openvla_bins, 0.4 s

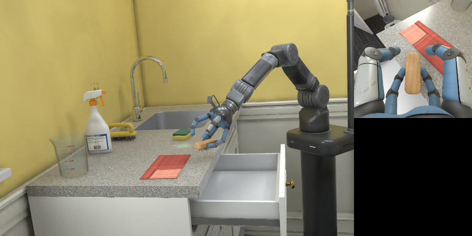R 99 79 1535, -60 73 -34, -4 40 92, 62, tips 0 -47 147, 47 0 146, 2 31 148, -30 -2 147. Camera 1393, -9 -97 -20

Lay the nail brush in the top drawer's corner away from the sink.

173 161 85 120 72 118 79 128 128 128 128 128 128 128 128 128 128 128 128
